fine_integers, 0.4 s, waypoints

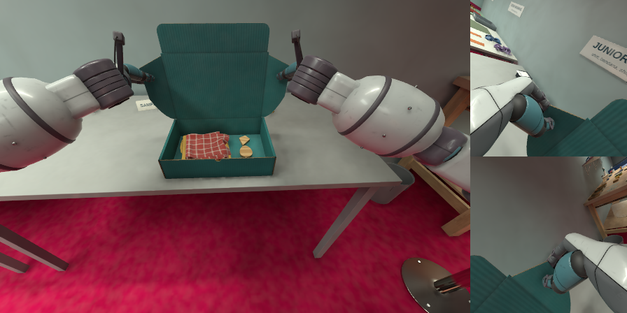R 890 -235 274, 84 37 -40, 41 -91 2, 7, tips 20 45 153, 30 72 155, 6 75 156. L 908 232 275, 81 -45 -39, -49 -87 -1, 5, tips 21 -48 152, 29 -70 154, 5 -75 156. Base. Head -5 42. Camera 247 -8 491, 74 -7 -67, -9 -100 0
89017,-23494,27436,-24030,-5247,-15844,749,2048,4528,15326,2975,7183,15492,616,7452,15595,90842,23226,27512,23351,-6225,15539,451,2059,-4778,15236,2949,-7019,15382,522,-7519,15573,0,0,0,-886,7340

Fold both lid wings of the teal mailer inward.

88229,-22521,27404,-24520,-4427,-16029,0,2330,4588,15332,3001,7081,15452,630,6474,15143,90041,22285,27404,23878,-5501,15692,0,2283,-4786,15263,2948,-6863,15382,612,-6951,15358,9,8,0,-904,7322
